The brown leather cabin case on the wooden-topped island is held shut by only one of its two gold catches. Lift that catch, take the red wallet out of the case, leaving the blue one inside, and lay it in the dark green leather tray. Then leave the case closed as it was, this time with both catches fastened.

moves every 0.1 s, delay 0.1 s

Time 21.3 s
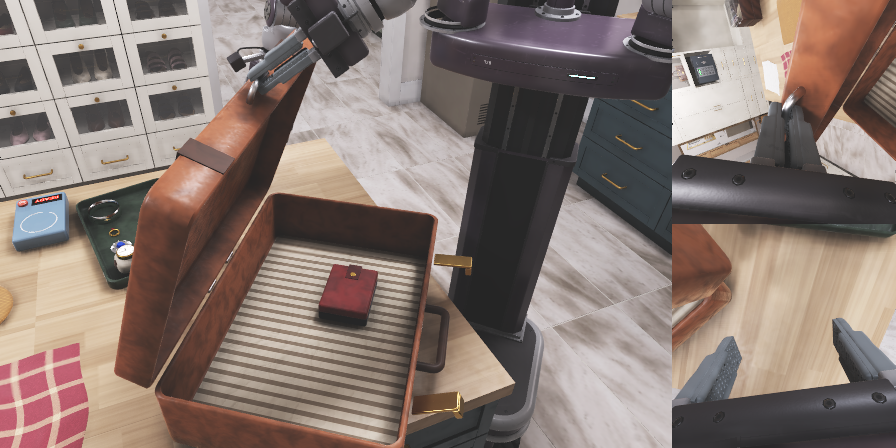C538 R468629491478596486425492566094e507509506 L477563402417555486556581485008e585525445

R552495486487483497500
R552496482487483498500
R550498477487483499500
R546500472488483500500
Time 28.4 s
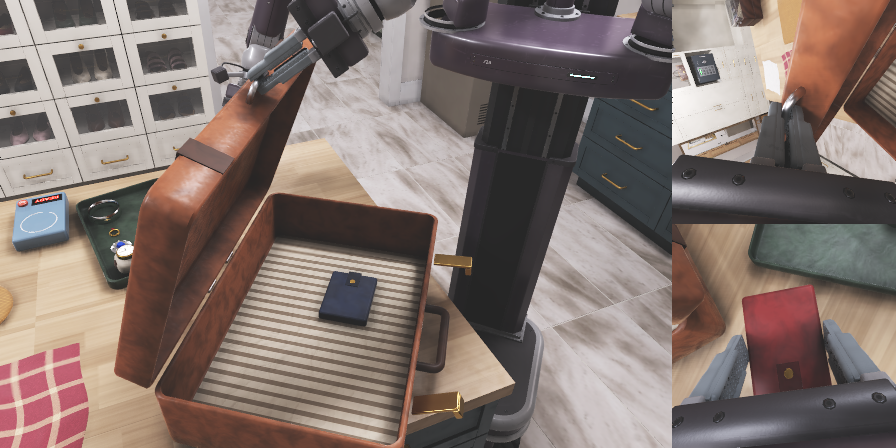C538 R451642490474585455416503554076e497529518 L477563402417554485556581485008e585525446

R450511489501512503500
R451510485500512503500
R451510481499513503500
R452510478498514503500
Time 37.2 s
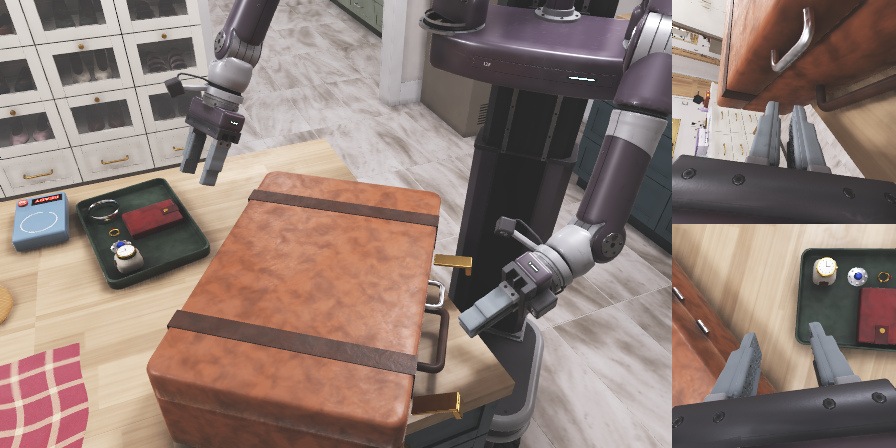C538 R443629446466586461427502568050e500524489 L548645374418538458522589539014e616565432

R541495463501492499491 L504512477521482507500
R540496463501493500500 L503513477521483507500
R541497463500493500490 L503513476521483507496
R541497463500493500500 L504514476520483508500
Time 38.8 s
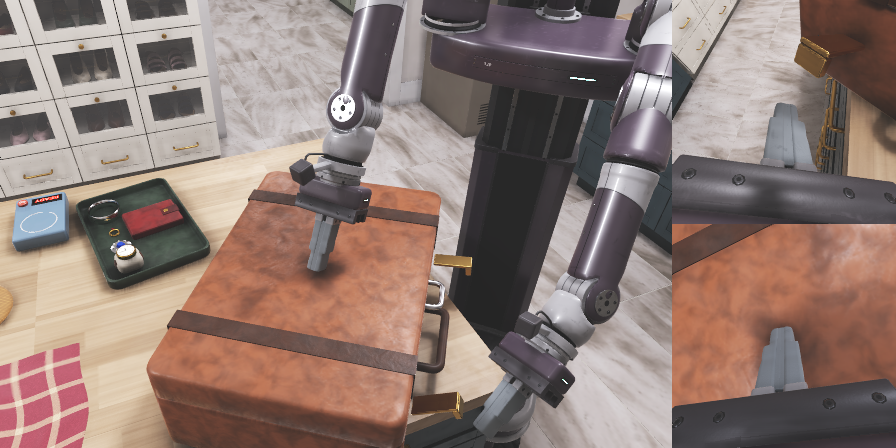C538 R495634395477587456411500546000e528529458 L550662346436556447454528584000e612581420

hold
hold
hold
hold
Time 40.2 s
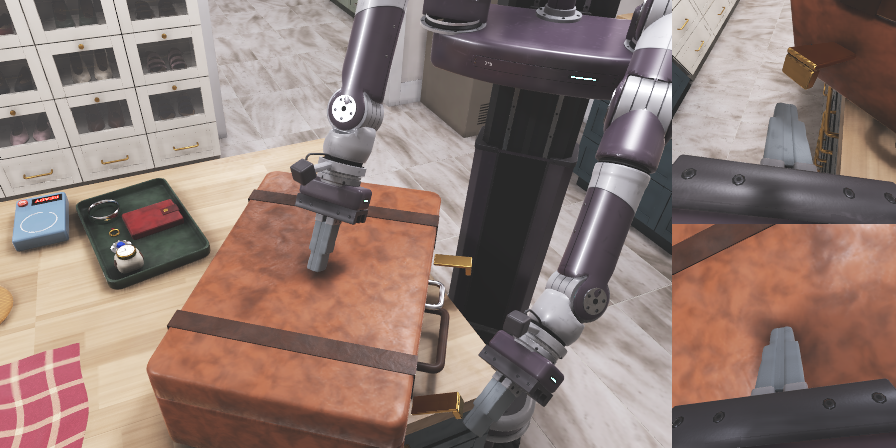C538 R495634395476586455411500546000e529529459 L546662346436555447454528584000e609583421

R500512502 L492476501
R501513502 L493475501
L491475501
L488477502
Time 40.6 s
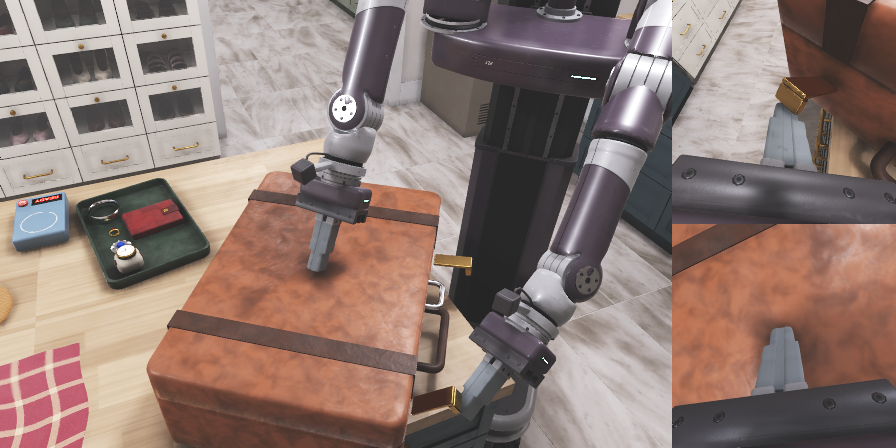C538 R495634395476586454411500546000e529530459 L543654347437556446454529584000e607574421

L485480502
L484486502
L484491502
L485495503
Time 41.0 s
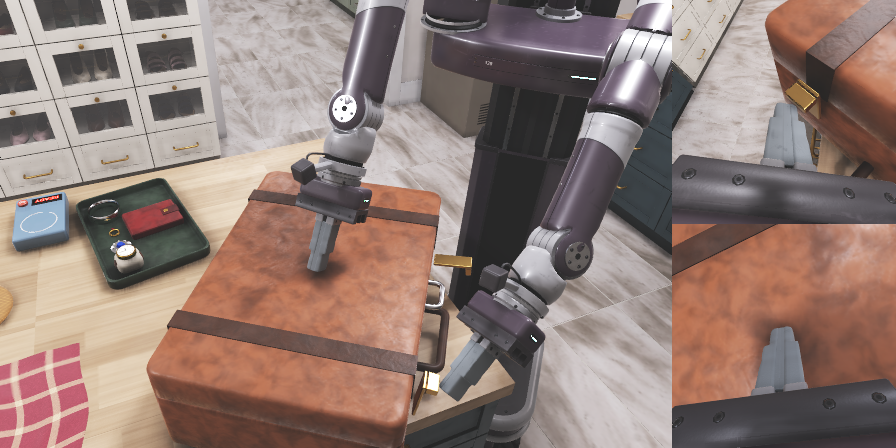C538 R495634395476586454411500546000e529530459 L536644349437556446454529584000e604568422

L484495503500501501500
R501513501 L482495503
L484496503
R501513502 L483496503
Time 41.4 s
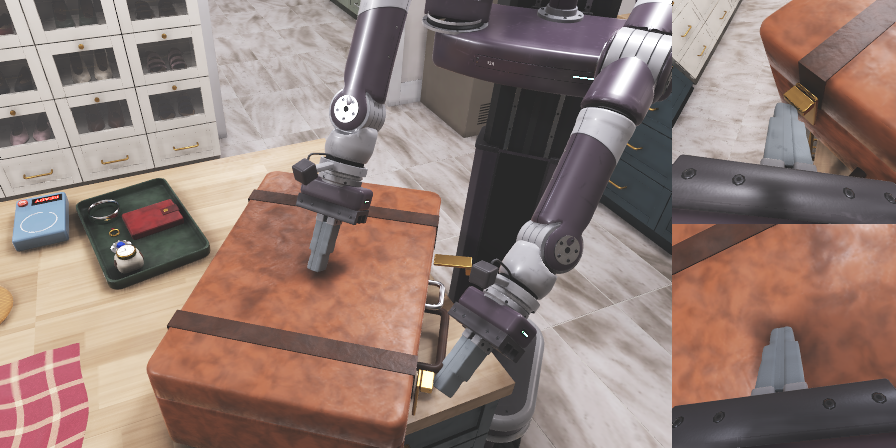C538 R495634395475586455412499547000e529530459 L535644349438557446453528584000e602568423

R500513502
hold
R504513502 L492497505
R504513502
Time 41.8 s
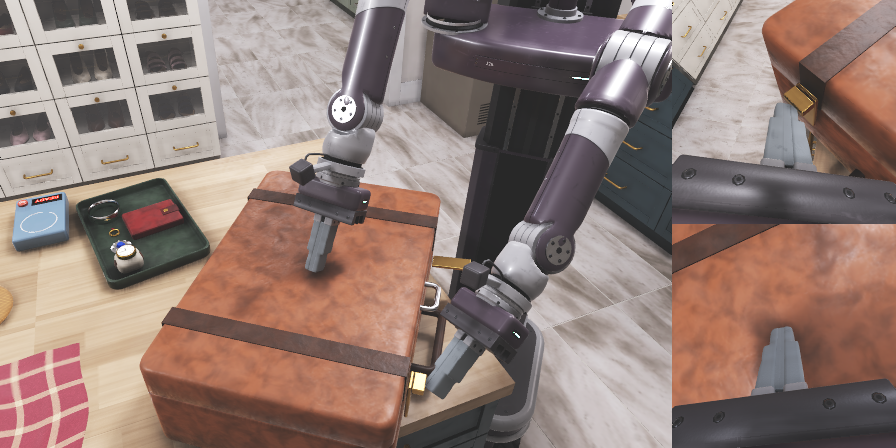C538 R495634395475586455412499547000e528530459 L532643348439557446453528583000e601568424

L494496505
L501496505
R503513503 L511495505
L522496508500503502500
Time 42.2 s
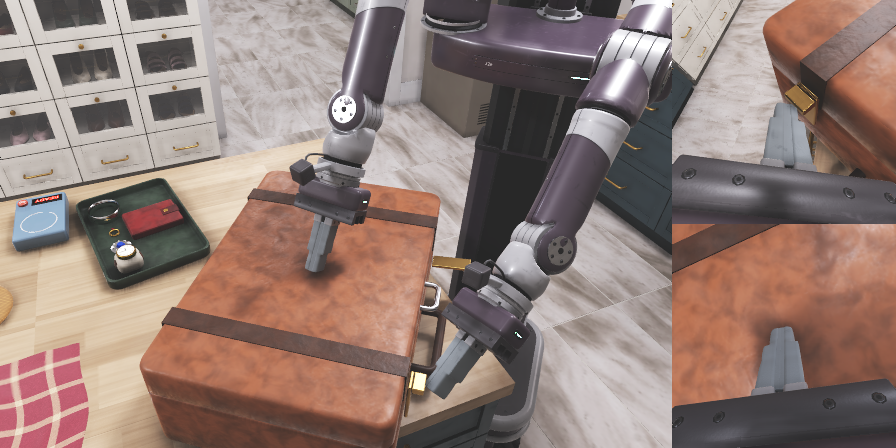C538 R495634394475586455412499547000e529530459 L533643348438557446453528584000e602568424

L532502511502503501500
L529509524503504502500
L521515538505506502500
L517518546506507502500
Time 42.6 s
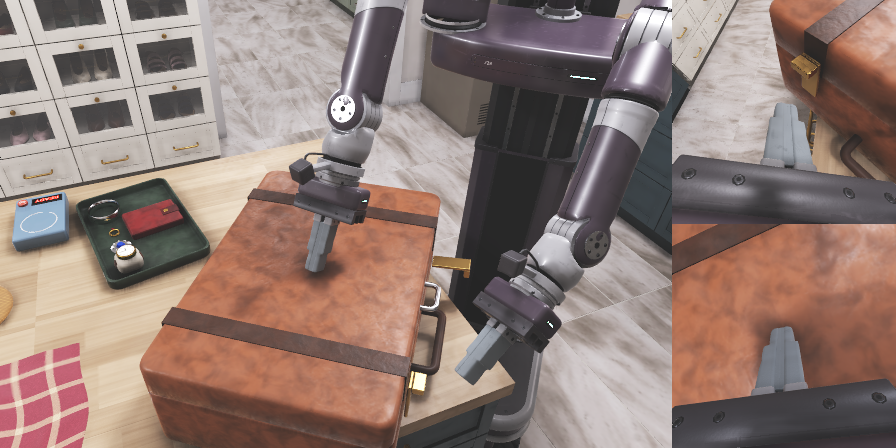C538 R495634394475585454411499547000e528530459 L544643355435556449456526586000e608561424

L516518547505506503500
L517518548505506503500e506496505
L517517547506507502500
L517518547506507502500
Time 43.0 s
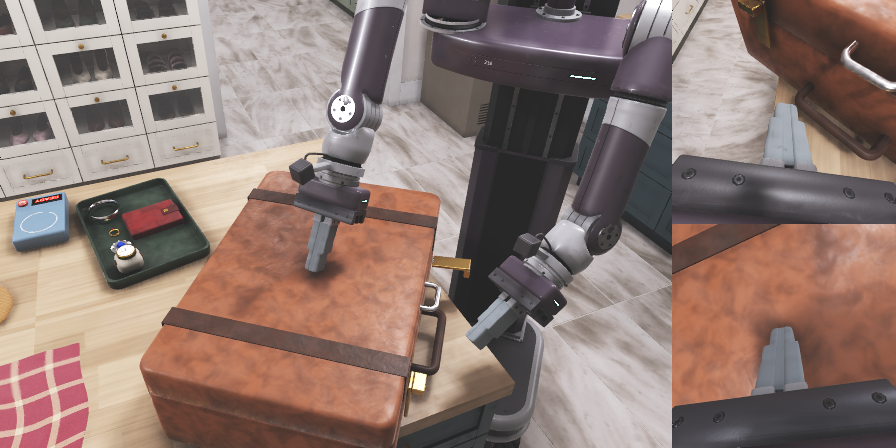C538 R495634394475585454411499547000e528530459 L552650376428557460463518591000e611557427

L517518547506506503500
L517517547506506503500
R504513502 L517517548506507503500e510511511
L517517548505507503500e514514517
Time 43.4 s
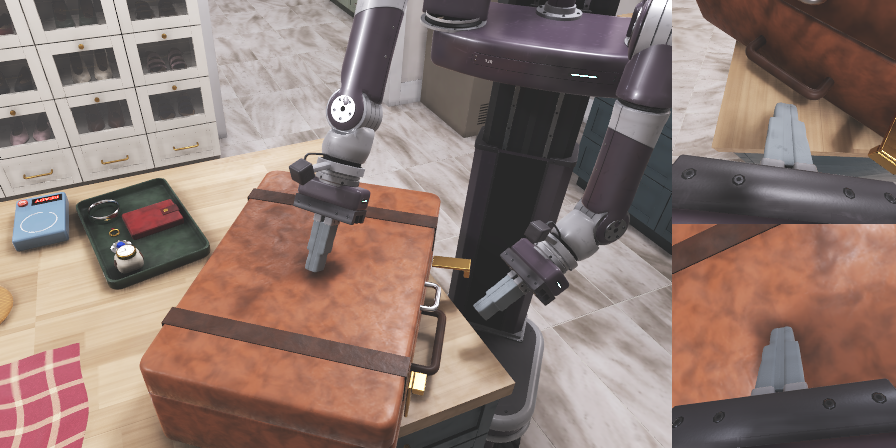C538 R495634394475586454411499547000e528530459 L560658396423557471471509595000e614559429

L516516546505506502500e514514519
L513512536504505502500e512511516
L510509526503504502500e509509511
L505505513502502501500e505505505
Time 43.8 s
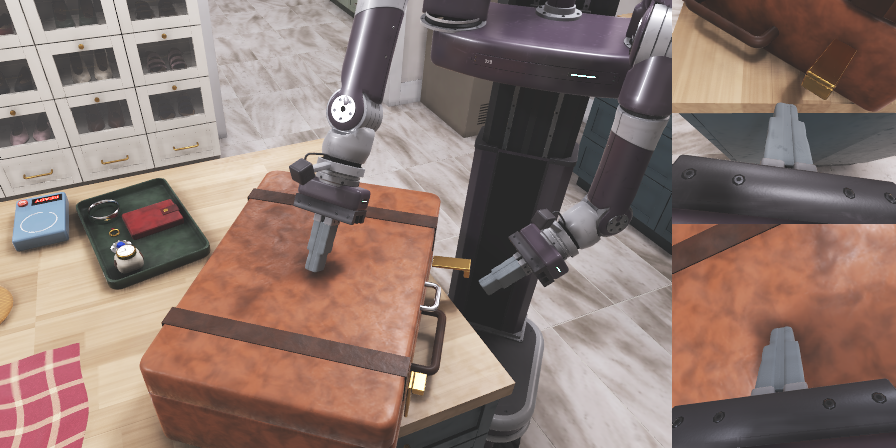C538 R495634394475585454412499547000e528530459 L566664416419556482480502598000e620564437

hold
hold
hold
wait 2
L501502498
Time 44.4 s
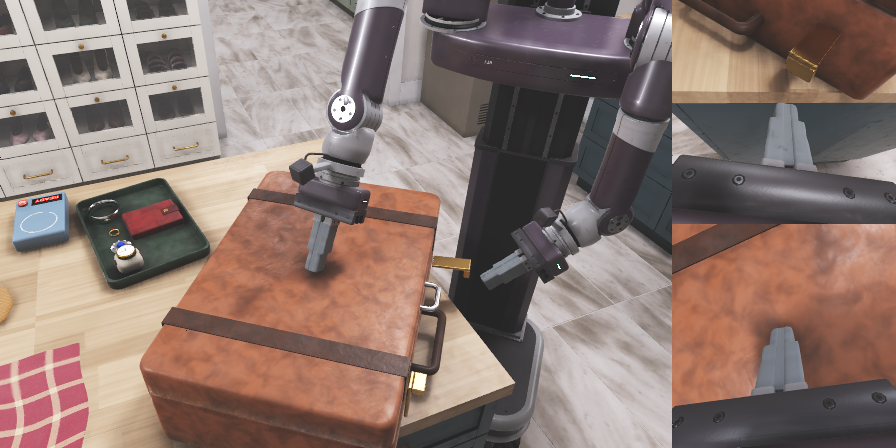C538 R495634394475586455412499547000e529530459 L568666419419556484481500598000e621566438

hold
hold
hold
L489502499
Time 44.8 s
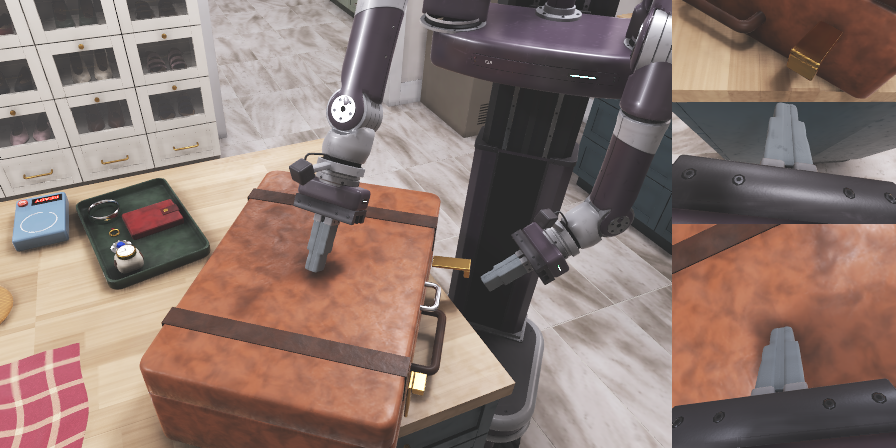C538 R495634394475586455412499547000e529530459 L568666419419556484481500598000e621566438

L479503499
L479498499
L485491498
L494482498
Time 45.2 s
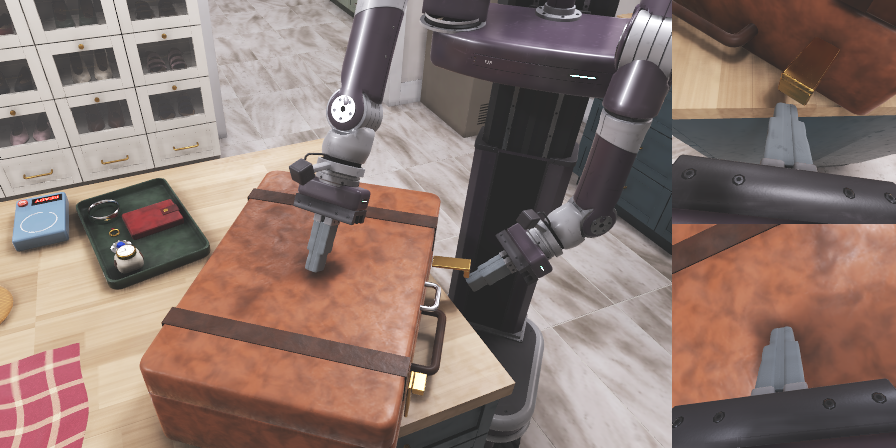C538 R495634394475586455412499547000e529530459 L560666419419556484481500598000e617567439

L500475498
L500472498
L497473499
L493474501501500500500
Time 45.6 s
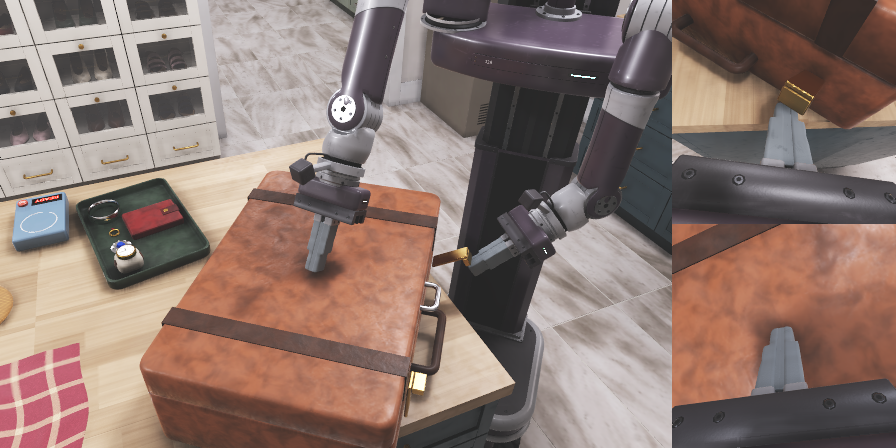C538 R495634394475585454412499547000e529530459 L559655418419556484481500598000e617557440

L489476501
L485480502
L482485503
L483491503
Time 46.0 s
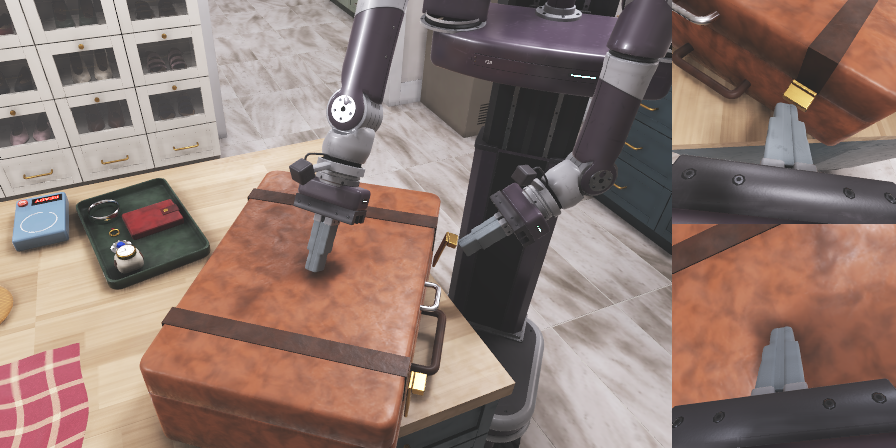C538 R495634394475585454412499547000e529530459 L554645420419556484481500598000e615547443

L485495503
R504513502 L484495503
L482497503
hold
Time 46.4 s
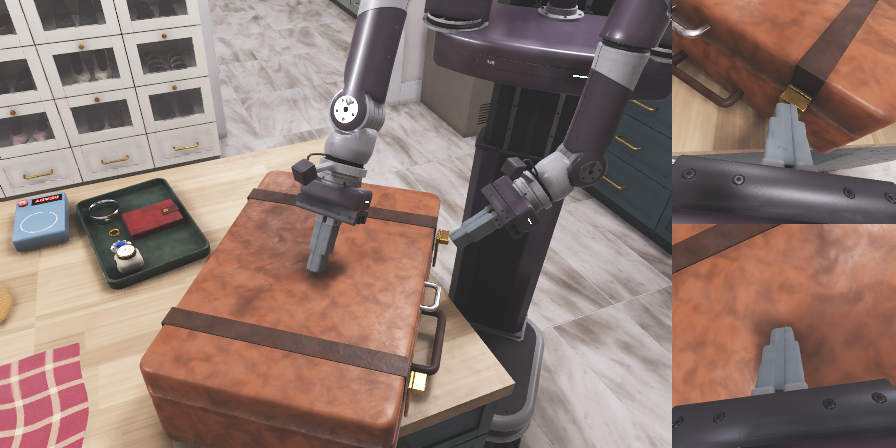C538 R495634394475586455412498547000e529530459 L551643421420557484480499598000e612545446

hold
L485500500
hold
hold
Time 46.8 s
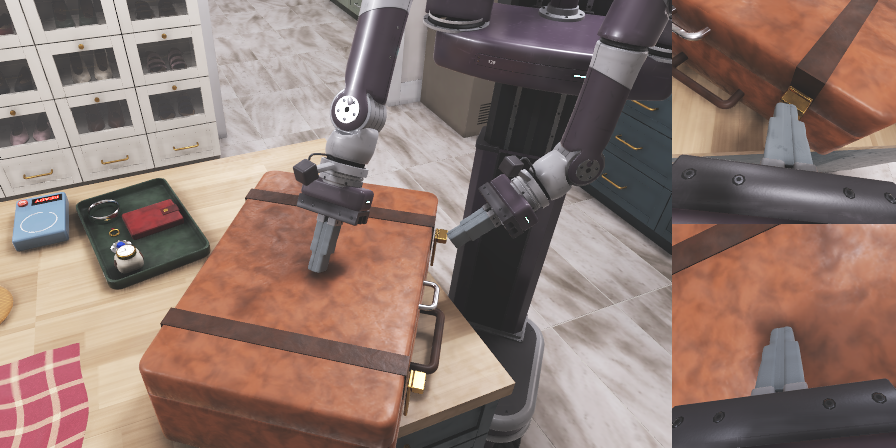C538 R496634394475586455412499547000e528531459 L550643422419557484480499598000e612545447

R500513503 L486500500
R500508503 L491500499
R500499503 L499499497
R498488507502501499500 L510497495500500501500
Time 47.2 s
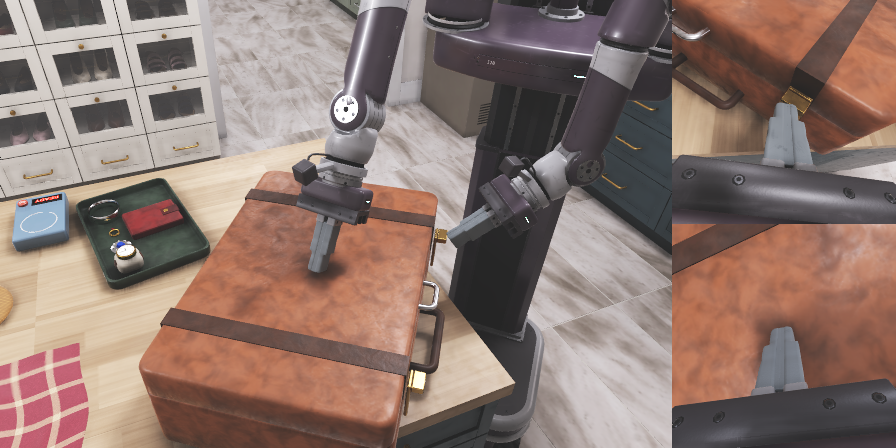C538 R496634394475586455411499547000e528530459 L550643422419557484480499598000e612545447

R494474512502503501500 L522496491501498500500
R489473523502506503500 L522496489506493498500
R482482537504508504500 L508494486513486497500
R477491544504506504500 L497493484517481495500
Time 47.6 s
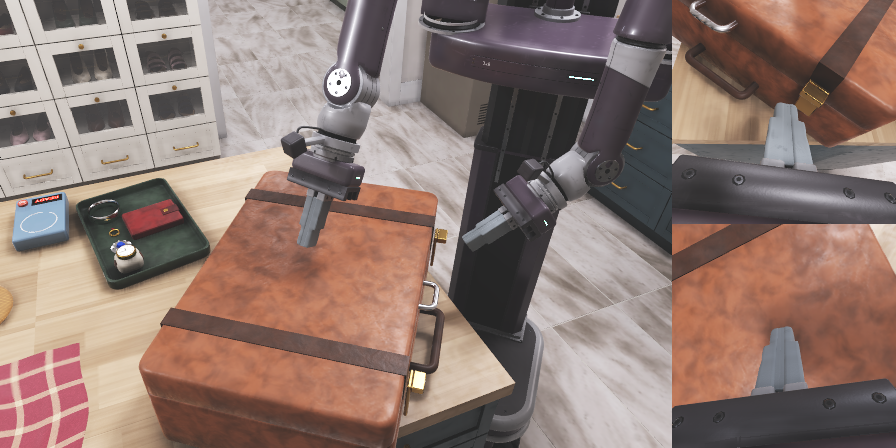C538 R491625401471587459415496552000e528521462 L556641417421559483473493596000e616542444

R474496546502501501500 L492494483518480494500
R472498547500497499500 L488494484518480494500
R472499546499493497500 L488494484518480494500
R475500544498490495500 L488498487513484496500
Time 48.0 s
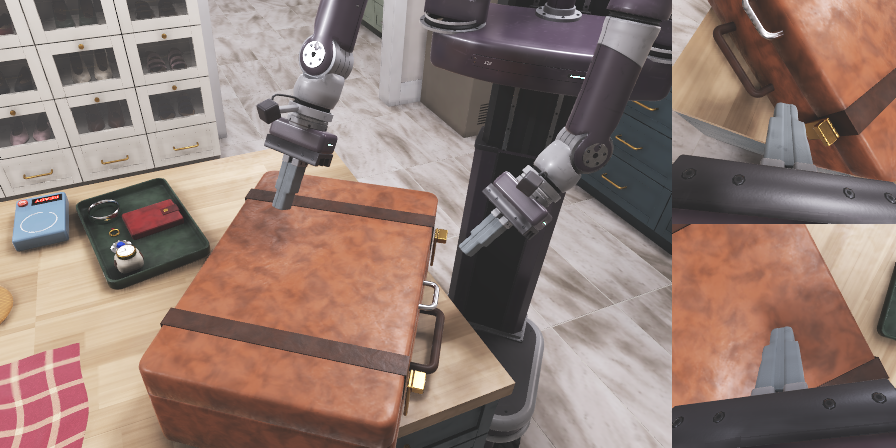C538 R480624421471587461414495551000e524517474 L552638409433571479445471578000e612535443

R477502543497488494500 L486505493506492498500
R477505542497486494500 L485508498
R478508542498484493500 L488508499
R479512542498484491500 L493505500
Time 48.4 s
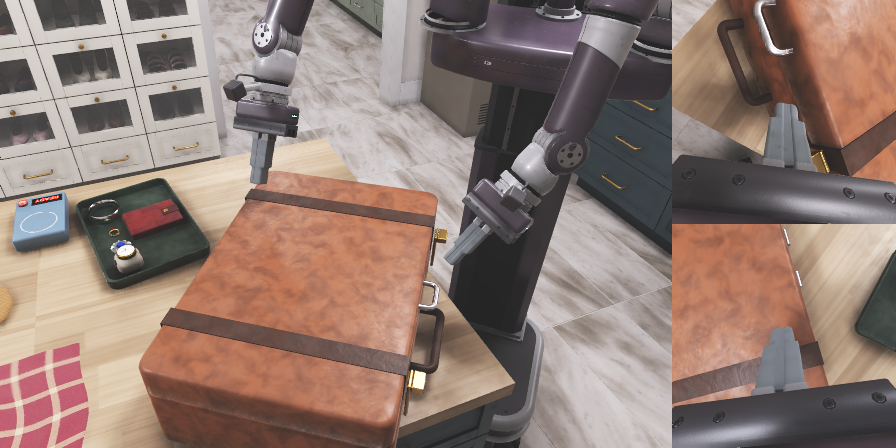C538 R469625439488587452406505533000e512518488 L546641406437575478436466569000e606536442

R480516541498485490500
R482521539499485491500 L501500501
R485527536500486491500
R493528526500490492500
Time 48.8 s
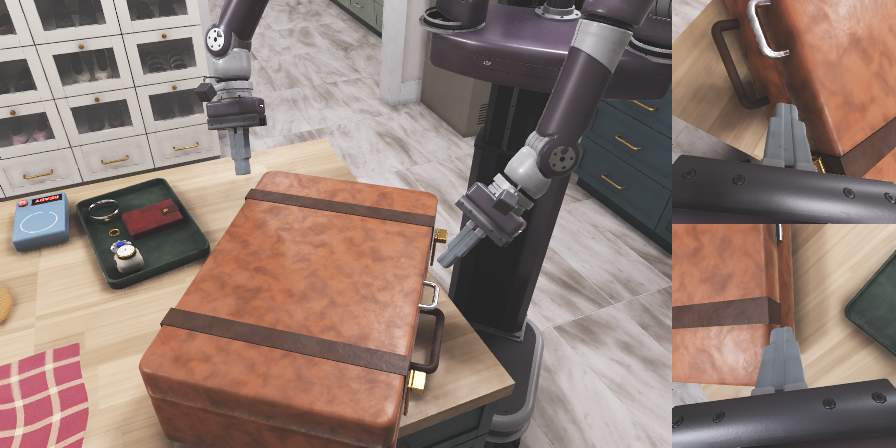C538 R461632455510586450403519512000e496527499 L544642406437575478436466569000e605538442

R502524510501495496500
R508517498
R510511493500500500500
R508506495
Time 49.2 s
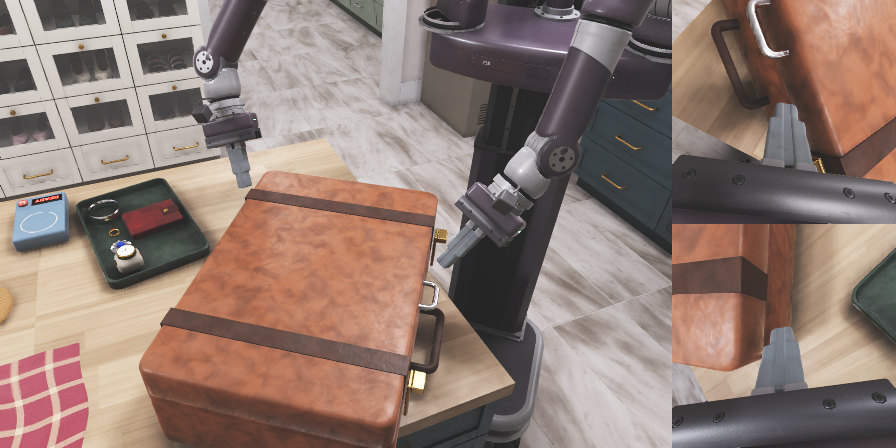C538 R460643461522585452404526503000e490539501 L544642406437575478436466569000e605538442

hold
hold
hold
hold
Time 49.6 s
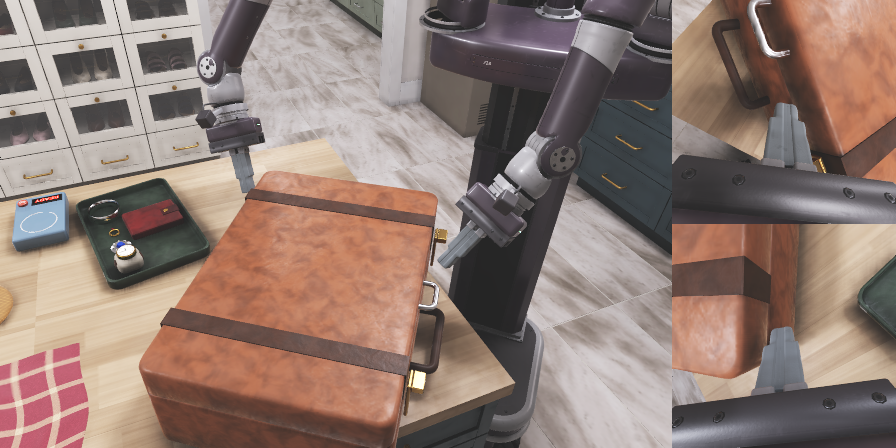C538 R461645460522585452404527503000e490541501 L544642406437575478436467569000e605538442

hold
hold
R502499499 L503498501
hold
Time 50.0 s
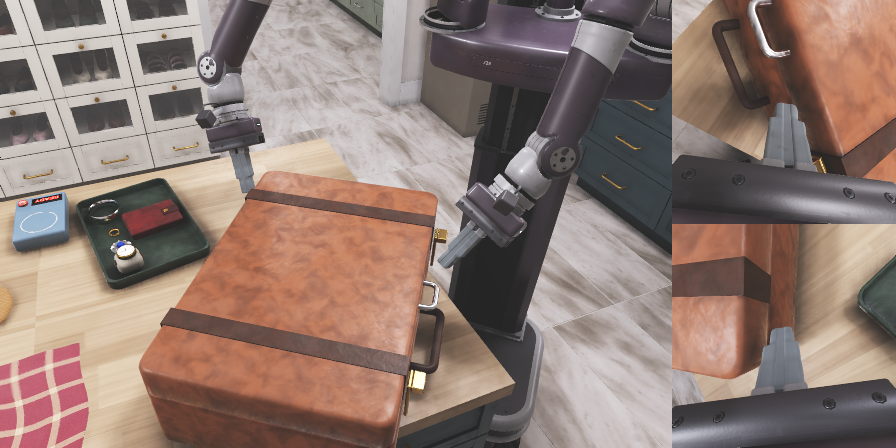C538 R462645460522585452404527503000e490541500 L544642406437575478436466569000e605538442

hold
hold
R507498500 L496499503
R511498499 L492499504
R511498499 L492499504
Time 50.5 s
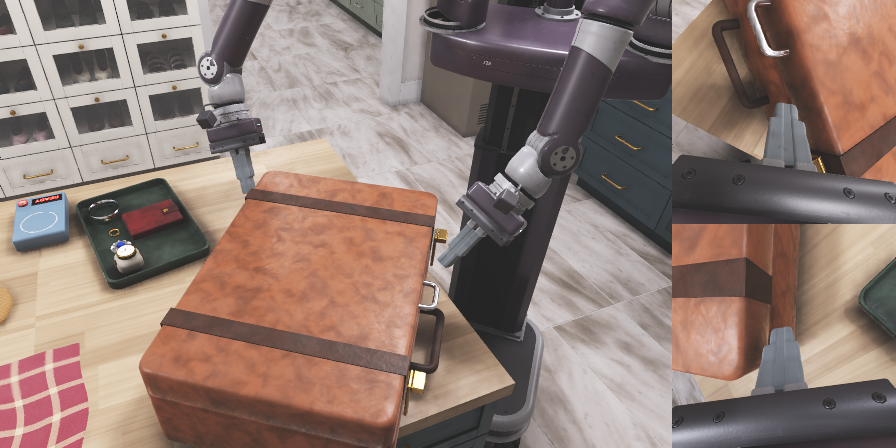C538 R463645459522585451404527503000e490540500 L544641407437575478436466569000e605537442

R510499499 L493499503499500501500
R508499499 L495499502
R508499499500500500500 L496499502
R509499500500501500500 L497499499500501500500
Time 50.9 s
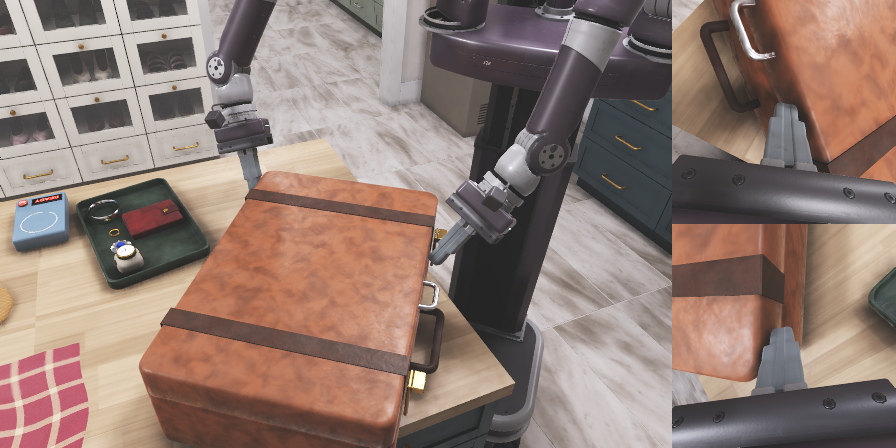C538 R465645459521585452403526503000e492538499 L540641408437574477436467569000e603538443

R512499502500503499500 L497499496
R517499504500504498500 L496499491500502501500
R520499505499506498500 L495500486
R522499505499508498500 L493500483500502501500
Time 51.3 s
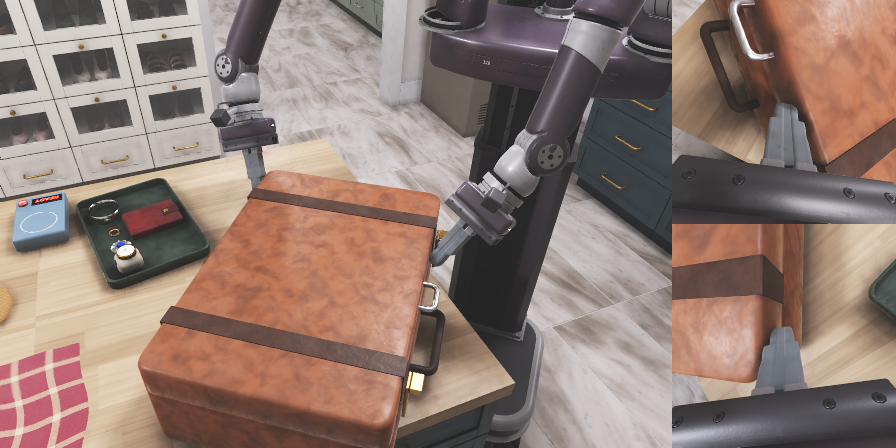C538 R468644460517585451403524509000e493536500 L540641406437575478436467570000e603538442

R524499505500509497500 L491500481500503501500
R525499505500509497500 L490500480
R526499504499509498500 L489500480499502501500
R527499503499509498500 L488500481499503501500
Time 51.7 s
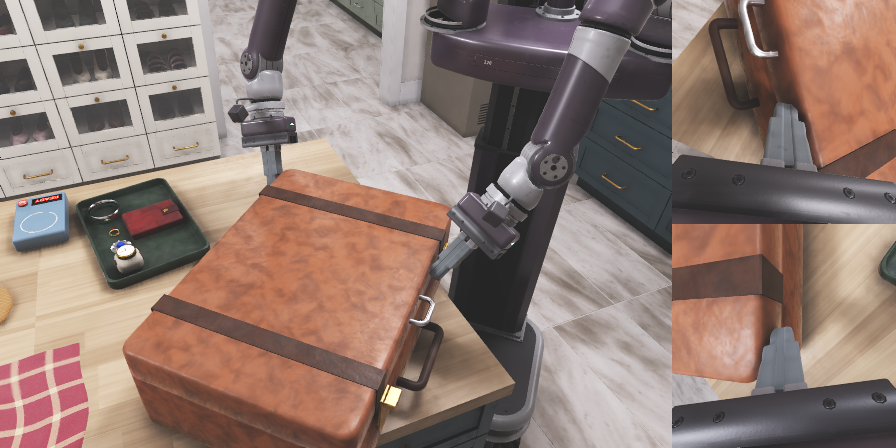C538 R474644461510585449405524522000e498532501 L540641400437575480438467571000e602540436

R528500502499510497500 L487500481500503501500
R528500500499509497500 L487501482500503502500
R528500498500509497500 L487501483500503502500
R529500497500509497500 L487501483500503502500
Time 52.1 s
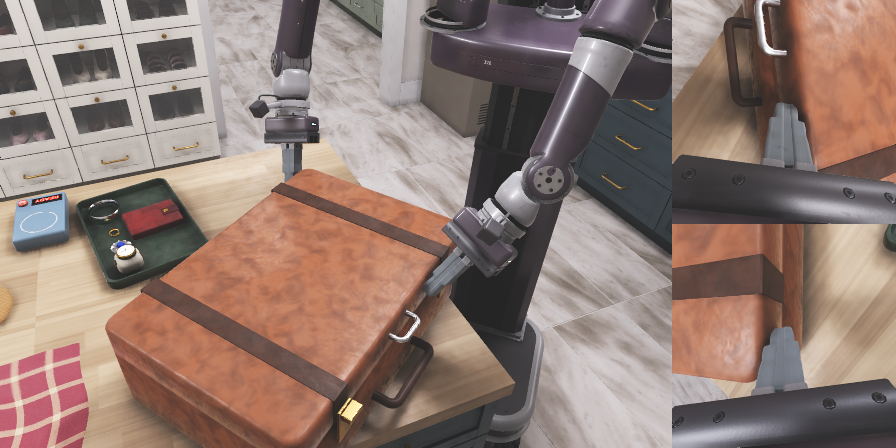C538 R483644463500585447411524539000e504530501 L536641390436575482440467573000e600542430

R530500496499509498500 L486501482500503502500
R529500494499509498500 L484501483500503502500
R528500493499509497500 L484501484500503502500
R528500491499509497500e517498490 L483501484500503502500
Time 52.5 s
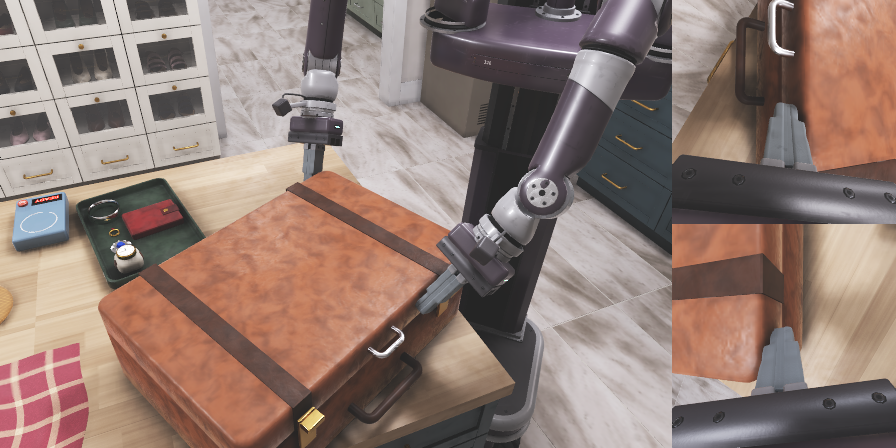C538 R492644462490585448419524554000e514528500 L532641381436575484442467575000e599546425

R527500490499509497500 L482501485500503502500
R525500490499508498500 L482501487500503502500
R523500490499507498500 L483501489
R520500491499505498500 L485501494501502503500
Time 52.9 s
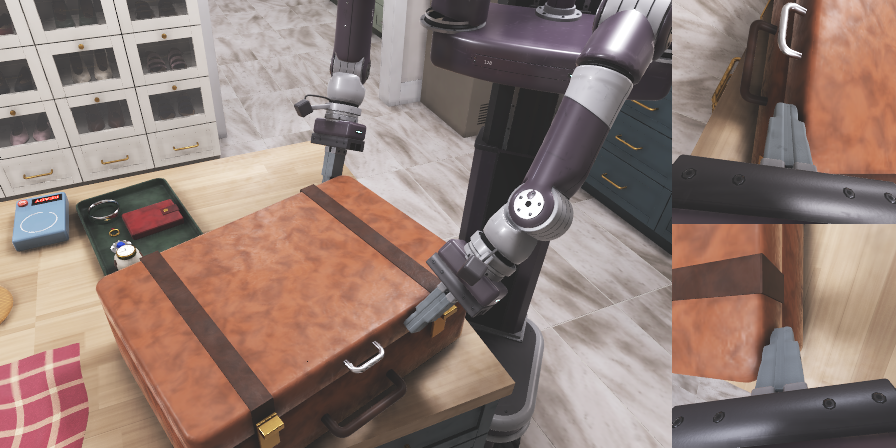C538 R501644459482585450429524566000e523527497 L527641372436576485445468577000e598553422

R515500493499503498500 L487501498
R510500494
L493501505
R506500496498498498500
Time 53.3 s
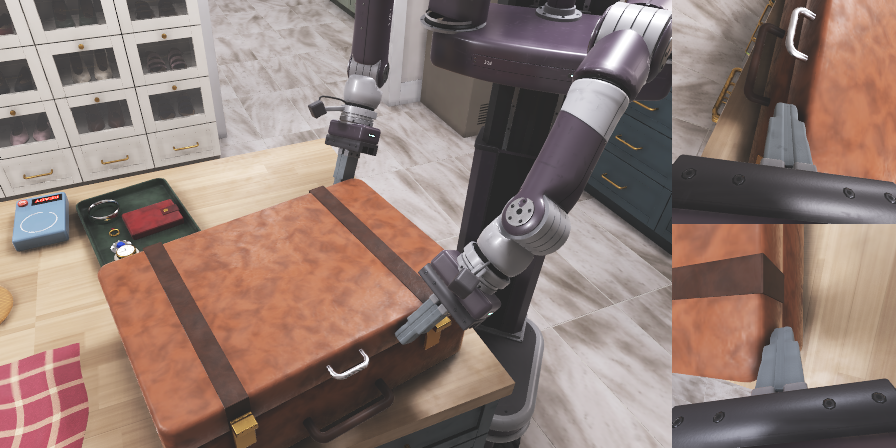C538 R505644458478585452435524572000e528527495 L524641368435575486446468578000e597558421

hold
hold
R502499503 L499501499500498503500
R498498510499498498510 L504498491500494505510
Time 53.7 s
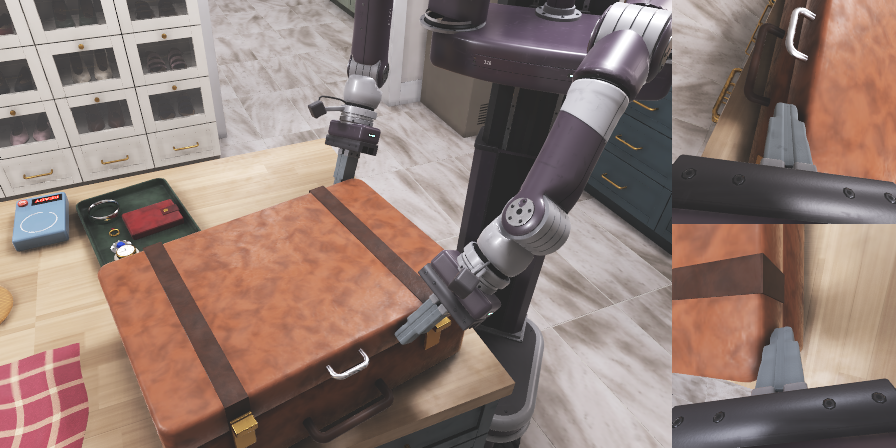C538 R505644458479585452435525572000e528527495 L524641368435575486446468578000e598559421

R493492518499498499506 L510491482499488507506
R489483522 L517480476497485508507
R491472519500500500508 L520469479497484507500
R495464513500500500540 L521461484497484507540
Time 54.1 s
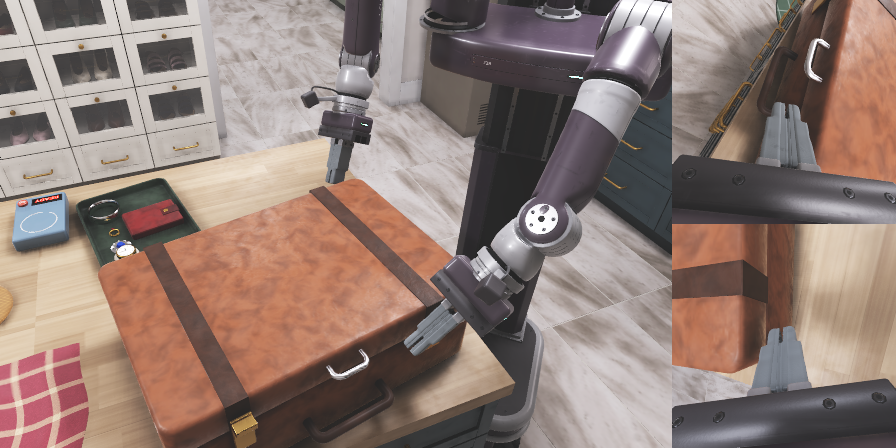C538 R501641464481585450434526570002e525524500 L528637361432568475438464569010e600555420

R497461509500500500540 L520460491497485506540
R498464505500500500540 L517465498497488505540
R499472502500500500540 L512473502498491503540
R499481501500500499515 L508482504499494502540
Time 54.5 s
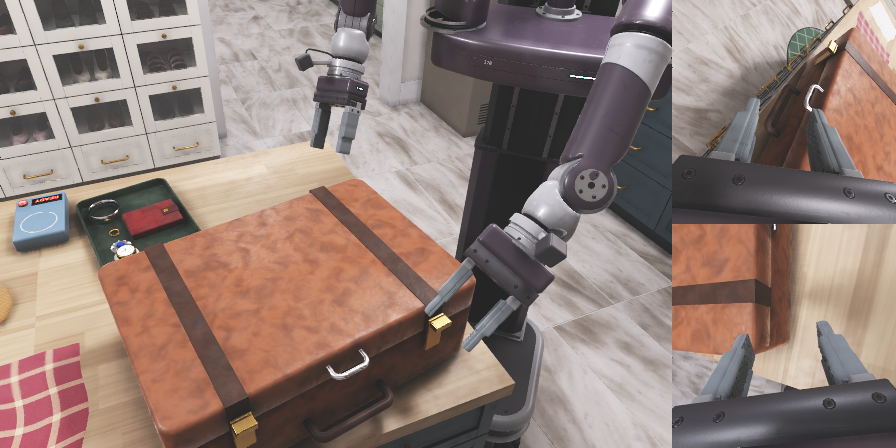C538 R500625469480585450434526571079e528509506 L536621356433561457428460556051e605541424

R499489500 L504491503499497501512
R501497500500500500500 L501497501
hold
hold
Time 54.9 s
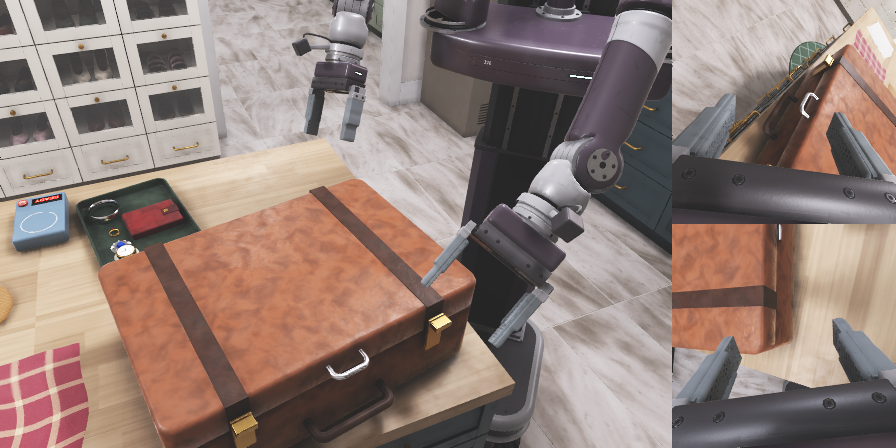C538 R499620469481585451434526571094e530505507 L538617357435559452425460553094e607538427

hold
L502498501
hold
hold
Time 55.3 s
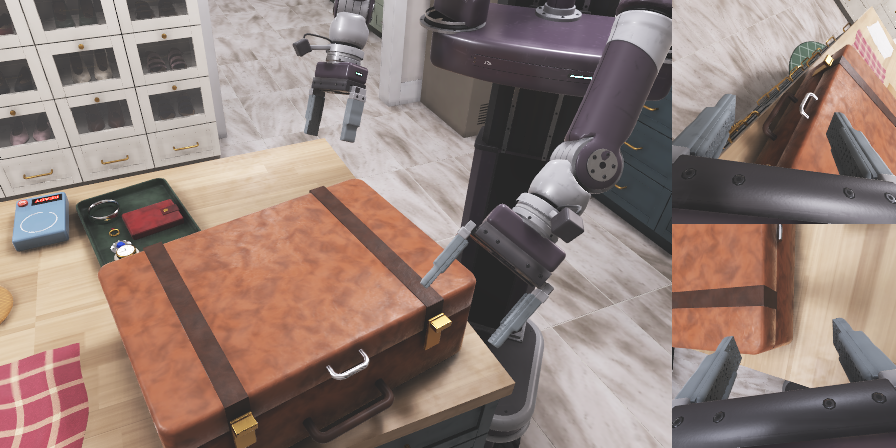C538 R499620469481585451434526571094e530505507 L538617357435559452425460553094e607537427

hold
hold
L501499501
R500499501 L500498501
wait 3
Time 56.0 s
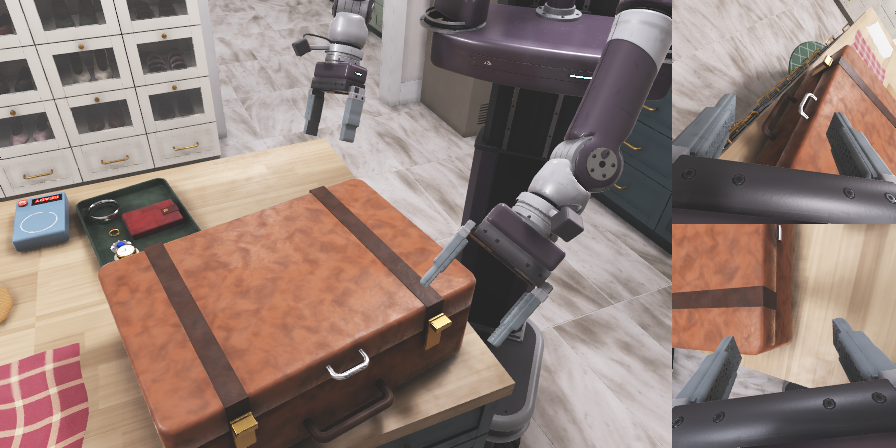C538 R499620469481585450434526571094e530505507 L538616357435559452425460553094e607537427

hold
hold
hold
hold
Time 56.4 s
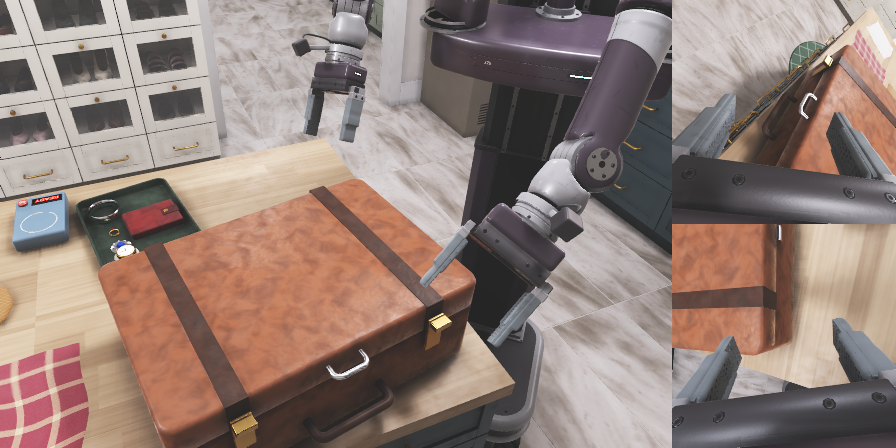C538 R499620469481585451434526571094e530505507 L538616357435559452425460553094e607537427

hold
hold
hold
hold
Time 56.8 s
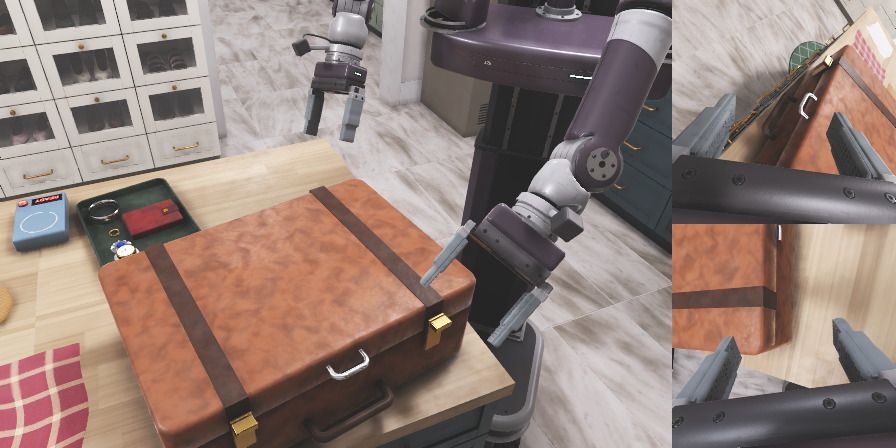C538 R499620469481585451434526571094e530505507 L538616357435559452425460553094e607537427

done
